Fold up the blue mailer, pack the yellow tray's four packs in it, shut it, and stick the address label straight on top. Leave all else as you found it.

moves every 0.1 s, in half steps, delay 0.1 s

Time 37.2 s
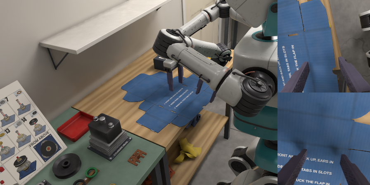C533 R525681529500600500568500574078e593591552 L558680496479596519570529435069e515582447

R500500500 L506502504500500500503
hold
hold
hold
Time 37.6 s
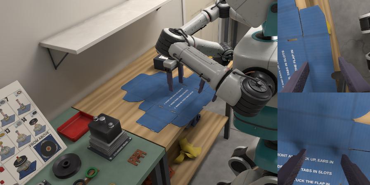C533 R525681529500600500568500574081e593591552 L559680496479596519570529435069e516582448

L500500500500500500503
hold
hold
R498514500 L494514502504500504500
R496528502 L490528506506500506500e511504511
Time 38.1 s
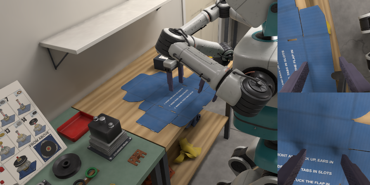C533 R525682529500600500568500574081e593592552 L558681496477595521570531436072e516582448

R498532500 L488534509506502506500
R500528500 L487530511506500506500
R500526500 L489520511504500504500
R500532500 L491508510
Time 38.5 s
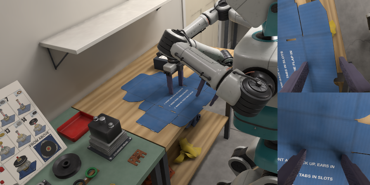C533 R525687529500600500568500574081e592594552 L556687498474593525569536437072e518584450

L489502511
R500534500 L487498511
L490490508
L494482506
